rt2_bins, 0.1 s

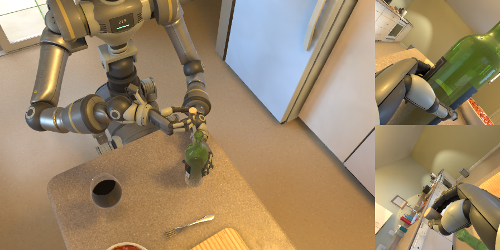R 657 0 390, 13 99 4, 99 -13 -4, 15, tips 11 27 104, 19 54 105, 6 55 105, -8 36 47, -18 35 43. L 680 23 108, 49 -87 -1, -87 -49 -8, 67, tips 15 3 105, 17 -79 107, 3 -75 107, -11 -76 103, -23 -75 92. Camera 1110 -290 1080, -50 31 -81, 49 87 3

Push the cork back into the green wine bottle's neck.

0 130 131 125 128 128 128 255 128 128 128 128 128 128 128 128 128 128 128 128 128 128 128 128 128 128 128 128 128 80 128 131 128 128 127 128 128 128 128 128 127 128 128 128 128
